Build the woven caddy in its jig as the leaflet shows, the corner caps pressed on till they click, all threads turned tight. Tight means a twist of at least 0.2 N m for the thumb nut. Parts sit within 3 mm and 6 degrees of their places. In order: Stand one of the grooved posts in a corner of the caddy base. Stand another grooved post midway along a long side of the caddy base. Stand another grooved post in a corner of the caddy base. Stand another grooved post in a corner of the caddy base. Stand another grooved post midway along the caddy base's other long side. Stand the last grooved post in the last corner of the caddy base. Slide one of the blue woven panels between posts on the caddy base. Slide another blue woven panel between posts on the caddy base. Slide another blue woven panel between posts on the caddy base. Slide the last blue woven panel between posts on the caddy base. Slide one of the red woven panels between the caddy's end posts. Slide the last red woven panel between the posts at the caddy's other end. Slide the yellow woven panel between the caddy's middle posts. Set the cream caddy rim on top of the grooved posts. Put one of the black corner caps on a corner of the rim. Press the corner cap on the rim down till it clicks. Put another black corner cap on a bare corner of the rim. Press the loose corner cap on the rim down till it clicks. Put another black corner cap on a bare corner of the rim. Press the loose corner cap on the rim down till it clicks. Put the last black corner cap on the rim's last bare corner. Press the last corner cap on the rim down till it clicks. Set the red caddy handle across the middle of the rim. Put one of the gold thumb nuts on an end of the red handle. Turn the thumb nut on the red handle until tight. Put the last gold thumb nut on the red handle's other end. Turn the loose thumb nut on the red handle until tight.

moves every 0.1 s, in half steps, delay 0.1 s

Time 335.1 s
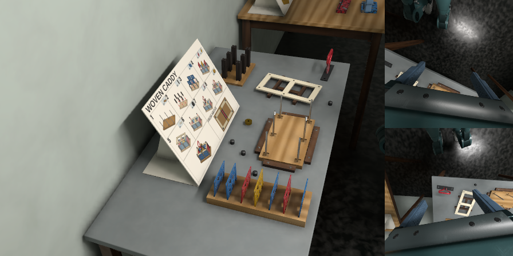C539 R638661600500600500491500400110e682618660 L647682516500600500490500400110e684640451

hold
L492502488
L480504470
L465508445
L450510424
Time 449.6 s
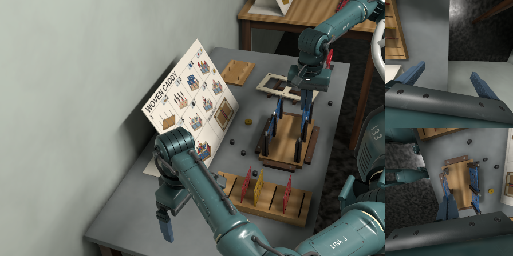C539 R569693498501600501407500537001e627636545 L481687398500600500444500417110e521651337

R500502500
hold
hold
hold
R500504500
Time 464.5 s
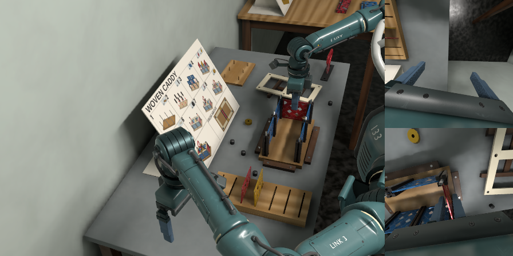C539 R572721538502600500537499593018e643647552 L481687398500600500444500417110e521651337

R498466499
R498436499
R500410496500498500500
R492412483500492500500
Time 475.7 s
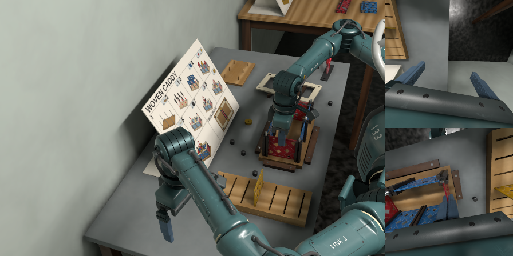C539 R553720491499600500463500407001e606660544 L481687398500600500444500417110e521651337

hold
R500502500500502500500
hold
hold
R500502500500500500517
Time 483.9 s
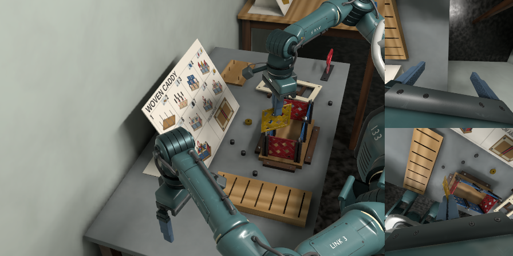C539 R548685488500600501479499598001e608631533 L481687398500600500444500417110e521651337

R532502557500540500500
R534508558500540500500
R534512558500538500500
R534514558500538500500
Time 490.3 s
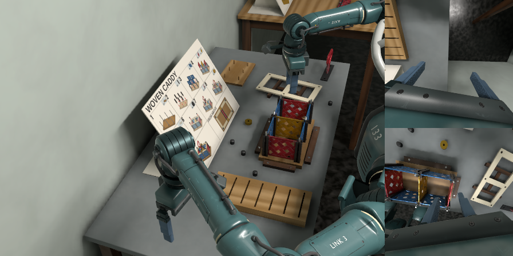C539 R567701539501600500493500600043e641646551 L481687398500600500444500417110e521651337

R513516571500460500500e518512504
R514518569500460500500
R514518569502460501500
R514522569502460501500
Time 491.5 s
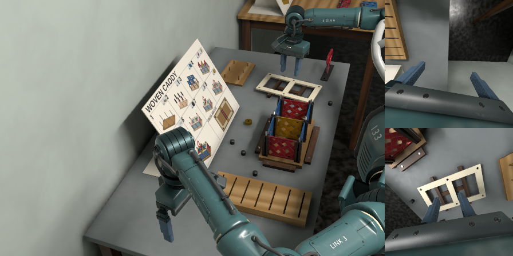C539 R575715582500600500421500562043e645656554 L481687398500600500444500417110e521651337

R504524517502490501500
R501522507
R499514502
R500508500
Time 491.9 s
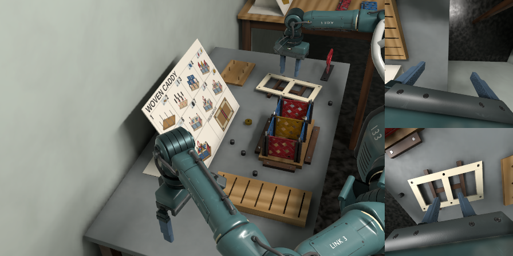C539 R576720586499600500416499554043e644659554 L481687398500600500444500417110e521651337

hold
hold
hold
hold
R501518498501498498500e496498500
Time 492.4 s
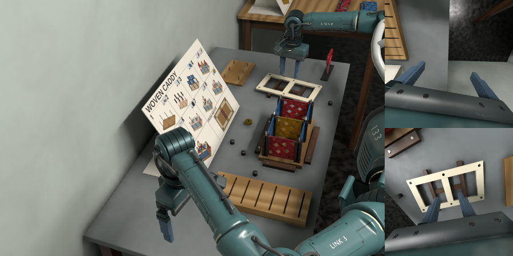C539 R576720586499600500416499554043e644659554 L481687398500600500444500417110e521651337

R503538499
R503552499501498498500
R504554500
R503548499501500498500
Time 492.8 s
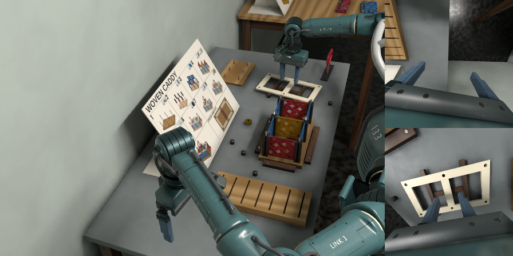C539 R577728586501600501415500553043e644660554 L481687398500600500444500417110e521650337

R502536501
R499522502
R500514500
hold
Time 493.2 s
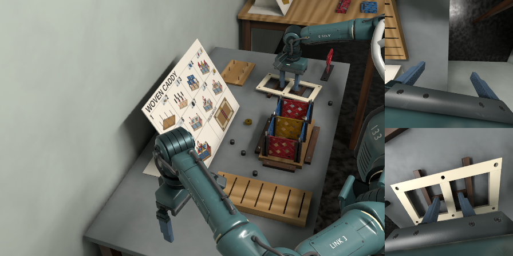C539 R577735586501600501415501553043e643663555 L481687398500600500444500417110e521650337

R500504500
hold
R500500500500500500460
R498500499500500500460
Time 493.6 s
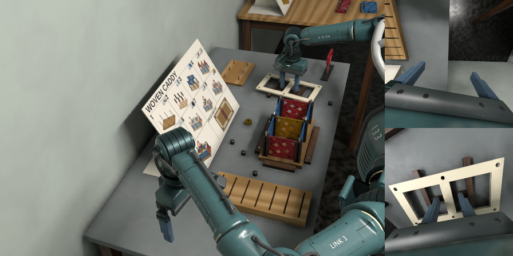C539 R577736586501600501415501553043e643663555 L481687398500600500444500417110e521650337

R498500499500500500460
R500500500500500500465
hold
hold
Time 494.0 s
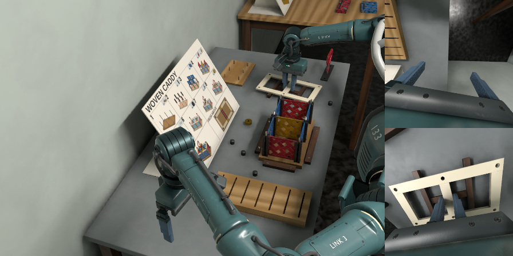C539 R577736586501600501415501553019e643663555 L481687398500600500444500417110e521650337

hold
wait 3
R500478500
R500454500
R498424495500504500500
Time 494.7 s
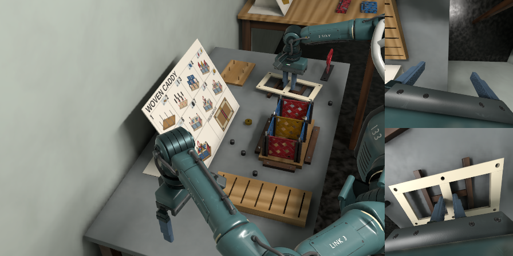C539 R577733586501600501415500553018e643663555 L481687398500600500444500417110e521651337

R498410488500510500500
R496408474500520500500e509462495
R494420463498530499500
R491430455498536499500
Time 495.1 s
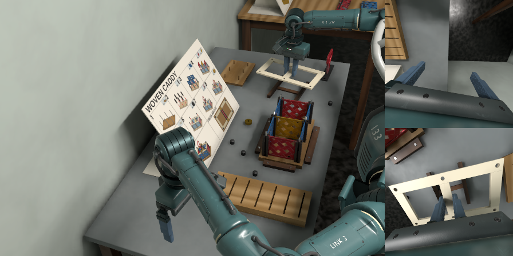C539 R576714581501600501423500564018e646655554 L481687398500600500444500417110e521651337

R490434452500538500500
R490440448500538500500
R489448445500538500500
R488460442498538499500
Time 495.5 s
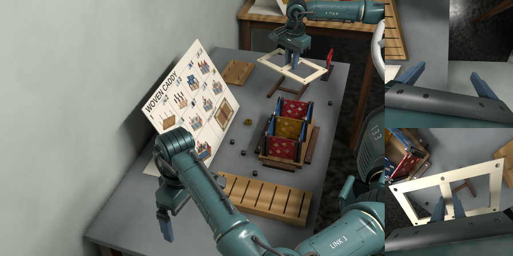C539 R574702572501600501441500580018e646651553 L481687398500600500444500417110e521651337

R488470438498538499500
R488482433500538500500
R485492428500538500500e493482495
R484504426500538500500
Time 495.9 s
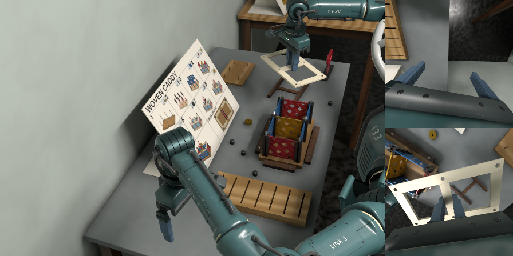C539 R572697559501600501464499593018e646648552 L481687398500600500444500417110e521651337

R484510421500538500500
R485514419500538500500
R485514419499538502500
R484516421497540501500
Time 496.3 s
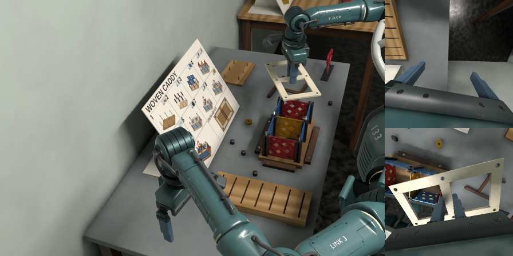C539 R568699541501600501494499600018e642645551 L481687398500600500444500417110e521651337

R482516420498540499500e468482493
R482516420500538500500e463482490
R486514422500536500500e464480488
R488512432500532500500
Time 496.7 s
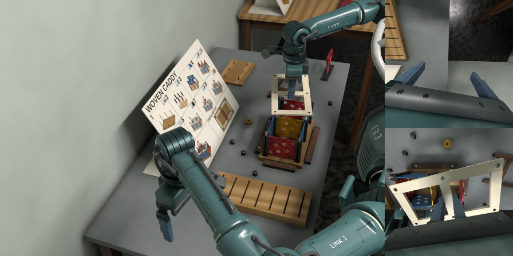C539 R565702526501600501518499598018e637642550 L481687398500600500444500417110e521650337

R488510442500528500500
R490514458499520502500
R494518473499514502500
R498518488
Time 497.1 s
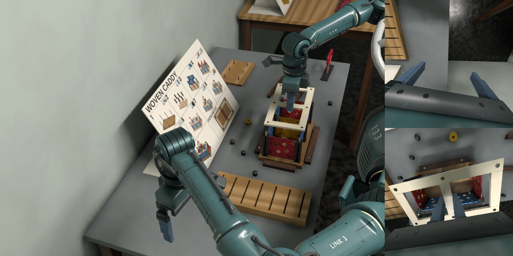C539 R563706515500600501536499593018e629640548 L481687398500600500444500417110e521650337

R500516496
R500510500
hold
hold
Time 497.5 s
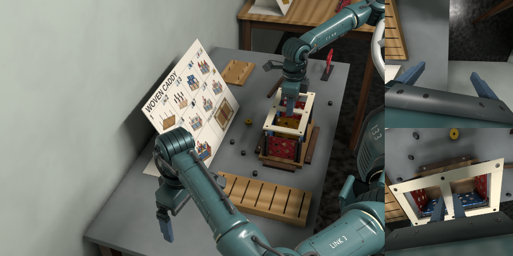C539 R563708514500600501537499593018e629641548 L481687398500600500444500417110e521650337

hold
R500500500
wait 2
R500504500498502499500
R501510498
R500510500
R500506500
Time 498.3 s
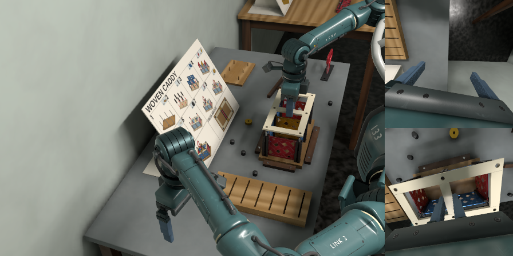C539 R563709514501600500538500593018e628642548 L481687398500600500444500417110e521650337

R500504500
R500504500
R500506500
R500506500
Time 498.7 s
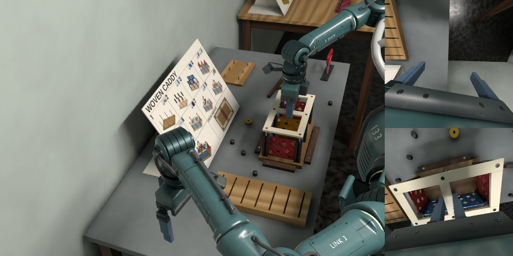C539 R563710514501600500538500593018e628642548 L481687398500600500444500417110e521650337

R501506498
R500504500
R500504500
R500504500
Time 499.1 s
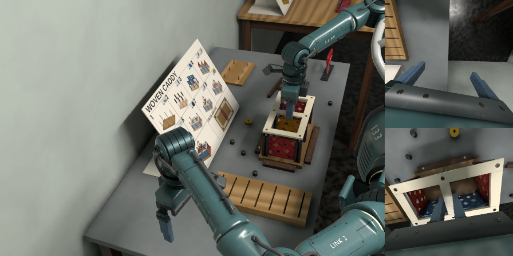C539 R563711514501600500538500593018e628642548 L481687398500600500444500417110e521650337

R500506500
R500506500
hold
hold
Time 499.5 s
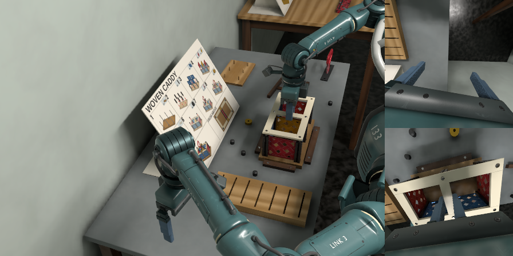C539 R563713514501600500538500593018e628643548 L481687398500600500444500417110e521650337

R500500500
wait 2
R500508500
R500514500
R500516500
R500512500
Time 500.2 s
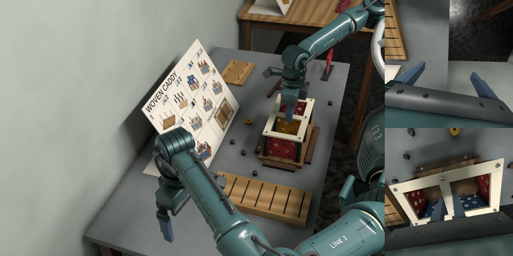C539 R563715514501600500538500593018e627644549 L481687398500600500444500417110e521650337

hold
hold
hold
R500504500500500500517
hold
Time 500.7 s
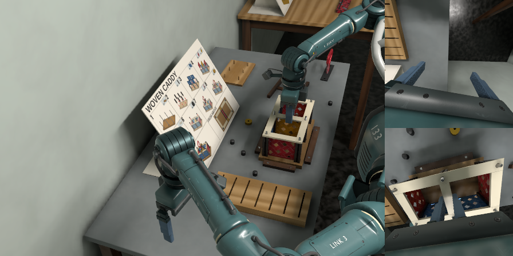C539 R563715514501600500538500593023e627644549 L481687398500600500444500417110e521650337

hold
R500498500
R500486500
R500464500
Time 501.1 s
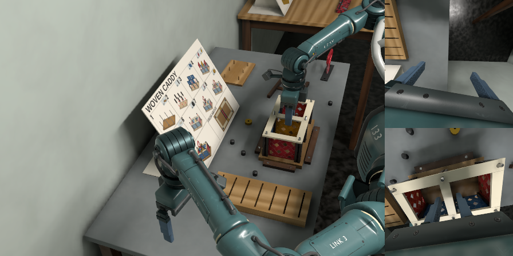C539 R563715514501600500538500593035e627644549 L481687398500600500444500417110e521650337

R493440501500502500496
R484424502500506500500e498464484
R461432500500514500500
R429458502500526500500
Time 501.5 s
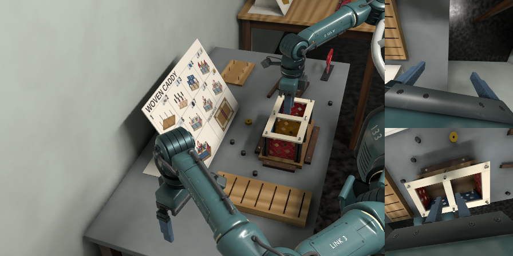C539 R559701515500600500542500591031e627638546 L481687398500600500444500417110e521651337

R409490504498536499500
R402514505498540499500
R406532505500540500500
R413548506502540501500
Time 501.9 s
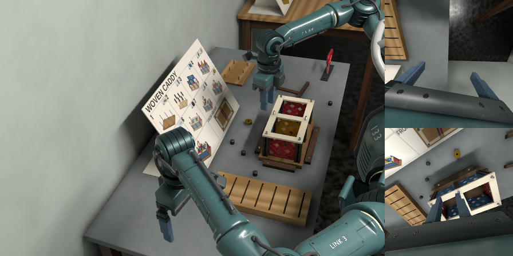C539 R540702515501600499565500576031e610639539 L481687398500600500444500417110e521651337

R420564504502542501500
R424576504502542501500
R430576505499538502500
R437570505499534502500
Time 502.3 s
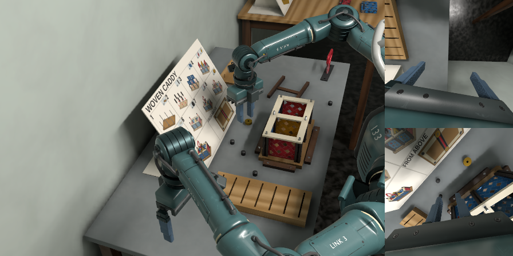C539 R524716516501600499584499555031e596647533 L481687398500600500444500417110e521651337

R450560504501528503500
R468550503502518501500
R484538502502510501500
R493526501
